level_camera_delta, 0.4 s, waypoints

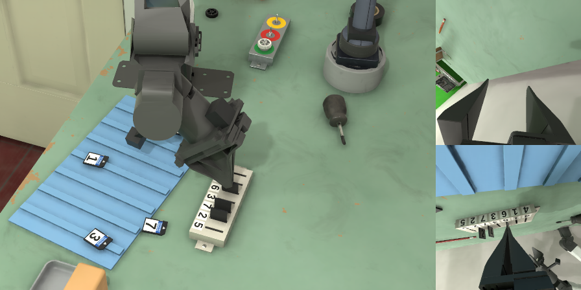R 34 764 678, 67 71 -21, 31 -2 95, 1. L 462 682 629, -22 78 -58, 87 43 25, 75. Camera 801, 2 71 70, 100 -3 0

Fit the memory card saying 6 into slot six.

R500500500500501500515
